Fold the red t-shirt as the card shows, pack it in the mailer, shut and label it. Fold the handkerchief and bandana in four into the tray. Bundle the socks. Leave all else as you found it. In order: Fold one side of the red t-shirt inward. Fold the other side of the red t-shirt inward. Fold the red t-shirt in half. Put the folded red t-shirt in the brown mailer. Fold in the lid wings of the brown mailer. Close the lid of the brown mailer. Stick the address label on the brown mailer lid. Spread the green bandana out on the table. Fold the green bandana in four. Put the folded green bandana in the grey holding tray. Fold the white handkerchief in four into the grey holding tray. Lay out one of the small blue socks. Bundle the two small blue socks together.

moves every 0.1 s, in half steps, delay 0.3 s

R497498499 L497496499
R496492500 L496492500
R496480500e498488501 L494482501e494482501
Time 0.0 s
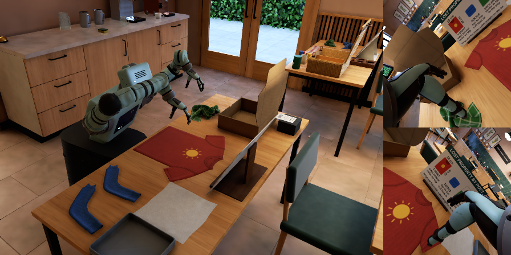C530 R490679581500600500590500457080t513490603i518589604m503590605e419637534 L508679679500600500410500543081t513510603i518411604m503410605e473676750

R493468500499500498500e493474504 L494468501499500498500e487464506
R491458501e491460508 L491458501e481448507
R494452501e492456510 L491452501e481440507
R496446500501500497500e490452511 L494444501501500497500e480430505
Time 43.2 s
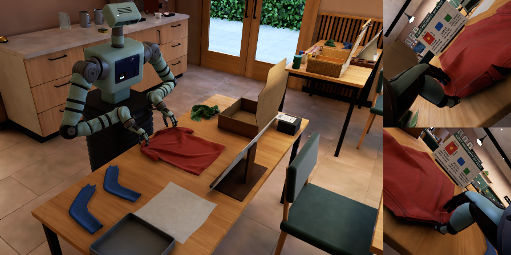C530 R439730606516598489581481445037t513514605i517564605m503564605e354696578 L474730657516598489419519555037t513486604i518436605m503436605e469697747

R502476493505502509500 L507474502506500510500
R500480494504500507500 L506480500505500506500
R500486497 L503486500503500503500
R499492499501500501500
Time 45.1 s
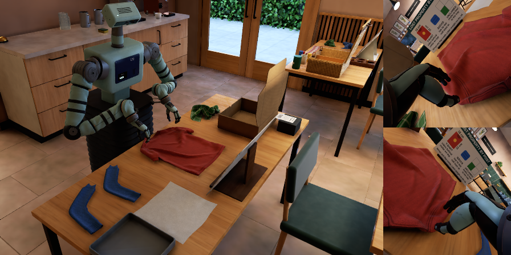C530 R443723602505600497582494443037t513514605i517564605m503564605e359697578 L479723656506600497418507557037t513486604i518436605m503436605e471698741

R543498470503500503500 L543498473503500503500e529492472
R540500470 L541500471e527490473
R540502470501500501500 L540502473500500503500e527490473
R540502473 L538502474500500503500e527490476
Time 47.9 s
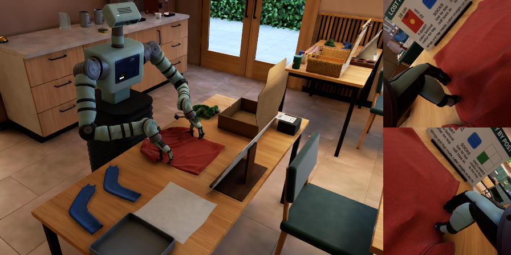C530 R472737577501600500582500443036t514515605i518564605m503564605e380690569 L513737637500600499418501557036t512485604i518437606m503436605e488692726

hold
R497498500t498499500 L501500504i499499500
R497486500m499500500 L501490504
R499472501 L500476503504500502500
R501462504500498500500t500499500i500501500 L499464501t500500499
R500460506500496500500t501500500 L499460501
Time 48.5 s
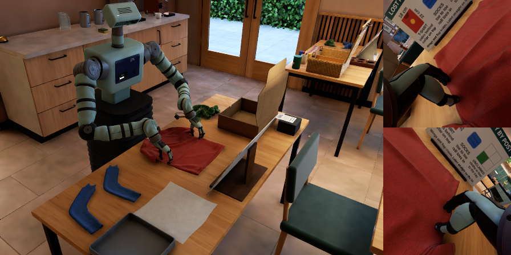C530 R471737577500600500582500443036t512515605i518563605m504564605e380690568 L513737638500600499418501557036t512485605i517436606m503436605e488691726

R501460513500492500500 L503460503500502500500
R502462520500488500500 L505462506500504500500i501500500
R503464527500482500500 L510464505500506500500
R505466533500478500500 L512466505500506500500
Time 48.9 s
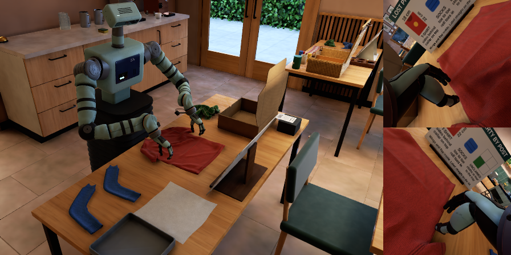C530 R472729578500600500584500446036t512515605i518564605m503564605e381689567 L514729638500600501418499557037t512485604i517436606m503436605e490690726

R506468537500474500500 L514468507500508500500
R506470543500470500500 L515470508500510500500
R505472549500468500500 L516472510500512500500
R505474551501466501500 L519474510500512500500
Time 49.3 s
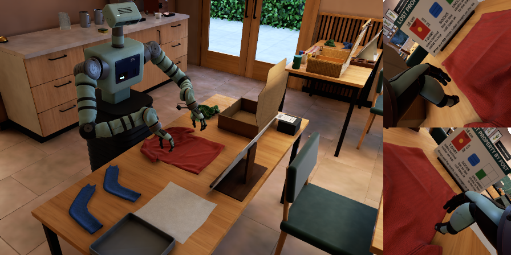C530 R473721585500600500592500461036t512515605i518564605m503564605e383687565 L517722639500600501421499562037t512485604i518436606m503436605e493687727

R508476552501464501500 L521476511500512500500
R508478554500462500500 L521478511500514500500
R506480556500464500500 L522478510500514500500
R506480556501464499500 L522480510500512500500
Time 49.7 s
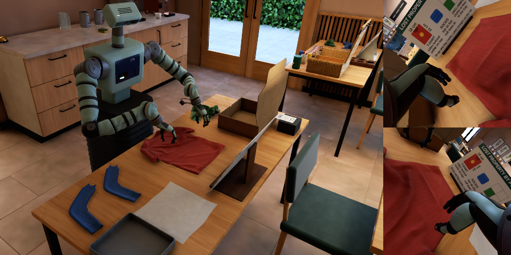C530 R475716596500600499599500486036t512515605i518564605m503564605e388684563 L521717641500600501427499569037t512485604i518436606m503436605e497682731

R505482554503466500500 L519482510500512500500
R505482551501468501500 L518482511500514500500
R505484551500468500500 L518484511500512500500
R507484550500470500500 L518484511500510500500
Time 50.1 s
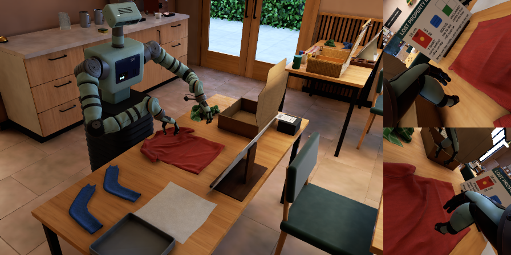C530 R477712610500600500599500517036t512515605i518564605m503564605e394682563 L526712643500600501436499577037t512485604i518436606m503436605e500677734

R505484551501472499500 L516484510500512500500
R504484550501472499500 L516484510500512500500
R504484550501472501500 L518484511500512500500
R505484551501472501500 L518484511500512500500
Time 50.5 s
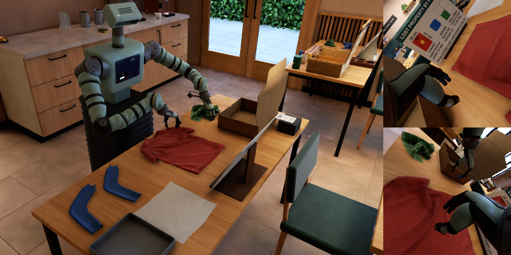C530 R479709620500600499593500536036t512515605i518564605m503564605e401680565 L530710645500600501442499582037t512485604i518436606m503436605e502673736

R505484554501472499500 L518484511500512500500
R505486554500472500500 L516484512500512500500
R504486555500472500500 L516486512500512500500
R503486558501472499500 L518488511500512500500e508482506
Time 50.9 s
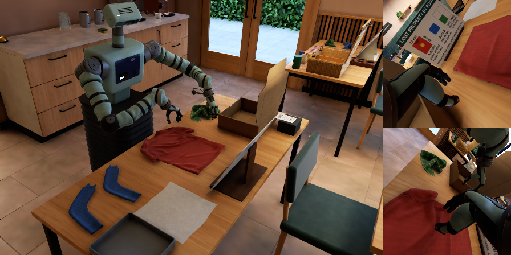C530 R480707631500600500583500556036t512515605i518564605m503564605e410677568 L535707648500600501450499587037t512485604i518436606m503436605e504669738

R505488557501472499500 L518488511500512500500
R505488557500474500500 L519488513500514500500
R505488560500472500500 L518488511500514500500
R503490561501472499500 L516488512500512500500
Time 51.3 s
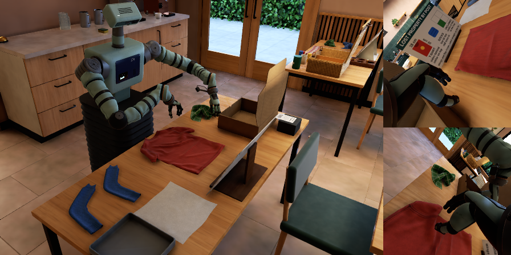C530 R482704644500600500569500573036t512515605i518564605m503564605e419675574 L539705650500600501459499591037t512485604i518436606m503436605e505665740

R503490561501472499500 L518490514499512499500
R503490561500472500500 L519490513499514499500
R504492555500476500500 L518492511500514500500
R504494550501478499500 L515494511500510500500
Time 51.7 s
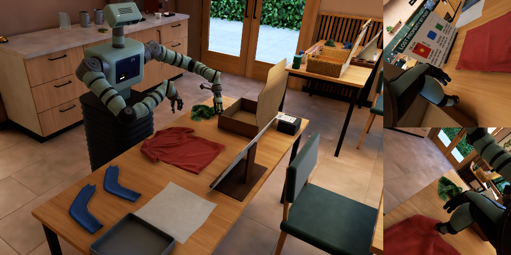C530 R483703658500600500551500586036t512515605i518564605m503564605e428673582 L544703653500600501469499595037t512485604i518436606m503436605e506663741

R500496540501482499500 L509496508500508500500
R500496527500488500500 L505496506501506499500
R498496513
hold
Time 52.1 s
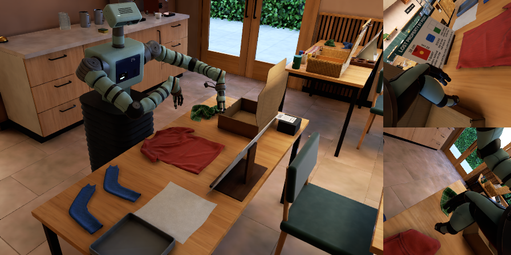C530 R485702669500600500536500593036t512515605i518564605m503564605e434671591 L548702656500600501477499597037t512485604i518436606m503436605e506662741

R497498500501500499500 L499496499500500500500
hold
L497496500
B500501499
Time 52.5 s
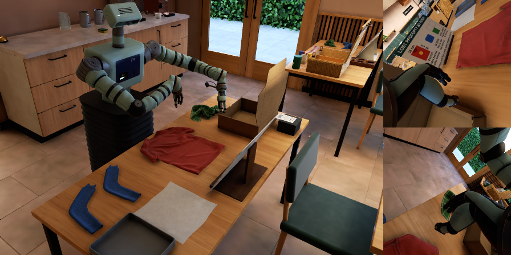C530 R485702671500600500534500594036t512515605i518564605m503564605e435670592 L548702656500600501478499598037t512485604i518436606m503436605e507662740

B499504492
B498509478
B498516463
B497522450
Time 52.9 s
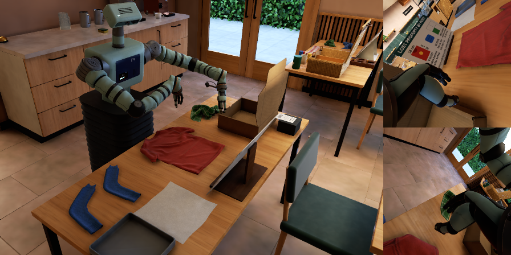C530 R485702671500600500535500594036t512515605i518564605m503564605e434670592 L548702655500600501479499598037t512485604i518436606m503436605e508662740

B496526440
B496529434
B496529432
B496528434
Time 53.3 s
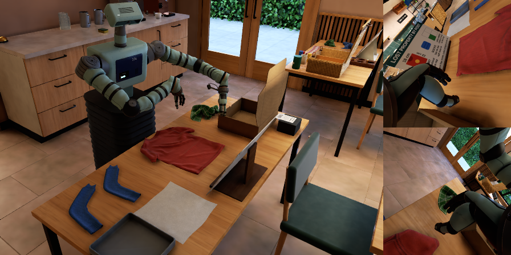C530 R488702666500600500548500588036t512515605i518564605m503564605e426670596 L548702641500600501494499600037t512485604i518436606m503436605e520662731

B497526439
B497522449
B498516462
B499510477
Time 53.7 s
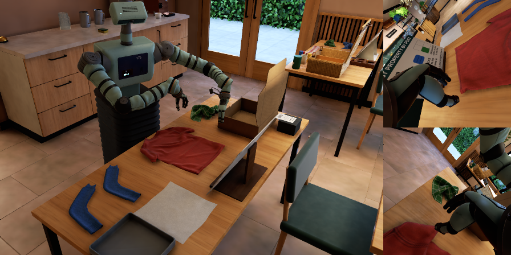C530 R490702658500600500565500576036t512515605i518564605m503564605e415670602 L545702622500600501514499599037t512485604i518436606m503436605e535662715

hold
hold
hold
hold
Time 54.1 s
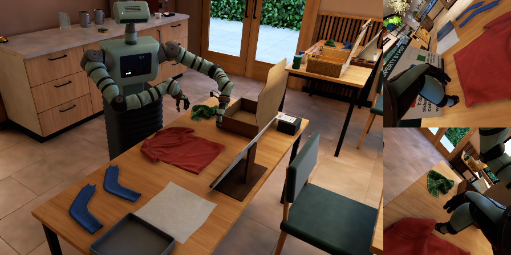C530 R491702655500600500570500571036t512515605i518564605m503564605e412670605 L542702615500600501522499598037t512485604i518436606m503436605e540662709

hold
hold
hold
hold
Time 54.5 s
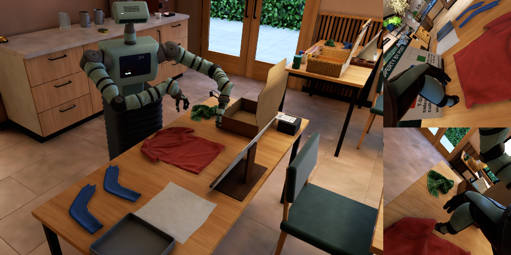C530 R491702655500600500570500571036t512515605i518564605m503564605e412670605 L542702615500600501522499598037t512485604i518436606m503436605e540662709

hold
R497504501e502498494 L497504501
R497520501e507502483 L497520501e506514496
R498534499502500501500e510514476 L497538501502500501500e512524497
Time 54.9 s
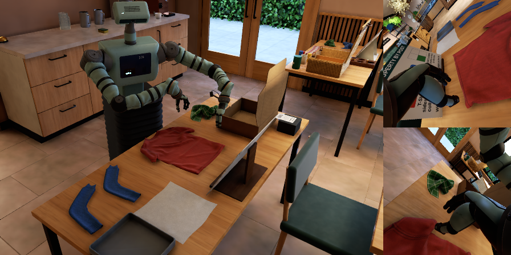C530 R491702655500600500570500571036t512515605i518564605m503564605e412670605 L542702615500600501522499598037t512485604i518436606m503436605e540662709

R498546499e511524474 L498548499e512534497
R498548499e512528477 L500548500e512536498
R497540501e513530480 L497542501e512534498
R497534501e513530480 L497532503e513532499
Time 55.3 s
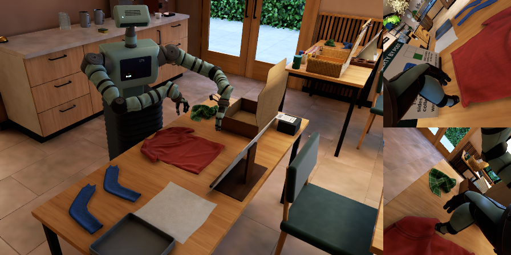C530 R491710655500600501570500571036t512515605i518564605m503564605e413673600 L542711615500600502522498598037t512485604i518436606m503436605e542667709

R497534501e514526478 L497530501e513532499
R497530501e517520477 L497526501e514528497
R497514501498500499500e519510478 L497512501498500499500e515518500
Re513496486 L497498501e509504500
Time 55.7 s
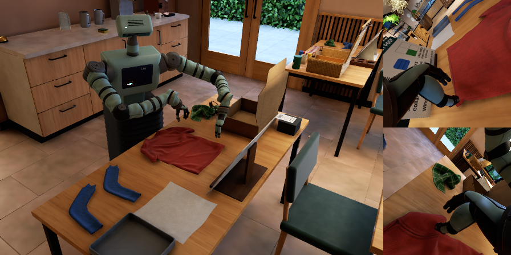C530 R491721655500600501570500571036t512515605i518564605m503564605e416680596 L542722615500600502521498598037t512485604i518436606m503436605e545674709

hold
hold
L495498502
hold
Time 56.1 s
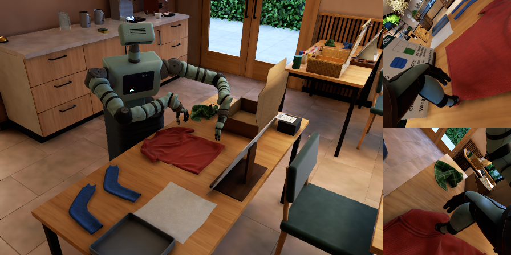C530 R491722655500600500570500571036t512515605i518564605m503564605e419680592 L543722615501600501521499598037t512485604i518436606m503436605e547676710

R497500501500498500500t500497500i500504500m500504500 L500502500
R498506506500494500500 L501508498
R499514508500488500500i500503500 L503514499
R499524513500482500500 L504524500
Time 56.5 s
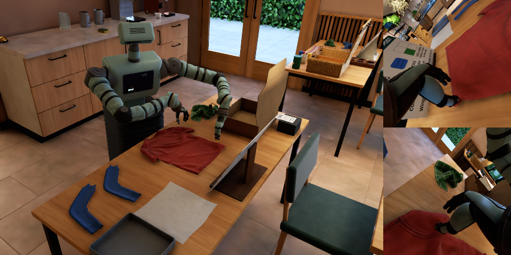C530 R491722655500600500570500572038t512514605i518565605m503564605e419680592 L542722615500600501522499598037t512485604i518436606m503436605e547676710

R499532513500482500500 L504532500497500501500
R500534511500484500500 L504536500
R499536508500488500500 L503534499
R498536506 L500534500
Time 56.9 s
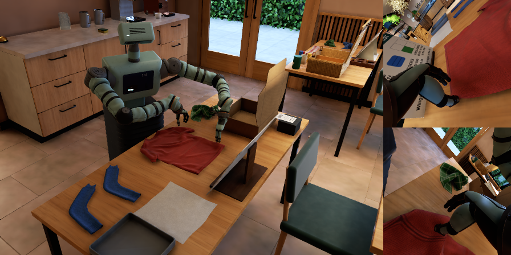C530 R491728658500600500561500579043t512512605i518568605m503567605e420683595 L544728614500600500522500598037t512485604i518436606m503436605e546679709

R497532501 L497532501
R498522499 L497522501
R497512501 L497512501
hold
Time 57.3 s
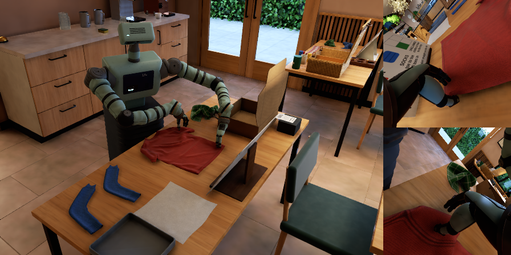C530 R491736659500600500557500582043t512512605i518568605m503567605e420688598 L544736614500600500522500598037t512485604i518436606m503436605e544684709

Rt501499500
hold
hold
Li500499500m500499501
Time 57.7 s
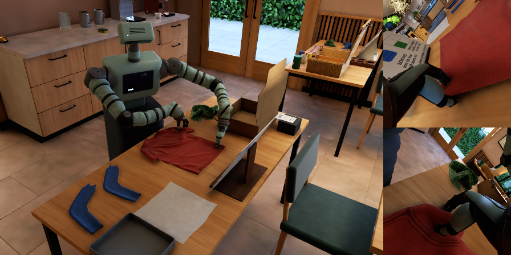C530 R491738659500600500557500582044t512511604i518568605m503567605e419689599 L544738614500600499522501598036t512485604i518437605m503437605e544685709

Rt502499500
hold
Lm500498501
Rt501504500i500495500m500496500 Lt500496500i500504500m500504500
R496502498t501505500m500495500 L497504501t500495500i500505500
R494502498i500495500m500495500 L498502499m500505500
R494502498t501505500i500495500m500495500 L498502499t500496500i500505500m500504500
R496502498i500495500m500495500 L498502499t500496500i500505500m500504500
R496502498t501504500i500494500m500495500 L498504499i500505500m500504500
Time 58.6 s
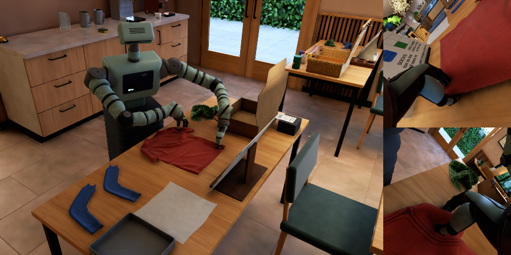C530 R491738658500600500557500582037t512513604i518563605m503563605e419689598 L544737614500600499522501598029t512481604i518440605m503441605e544685708

R496502498i500494500m500495500 Lt500496500i500505500m500504500
R497502497t501504501i500494500m500495500 L497502501t500496500i500506500m500504500
R497502497t501504501i500494500m500495500 L498502499t500496500i500506500m500504500
R496504498t501505500i500494500m500495500 Lt500496500i500506500m500504500
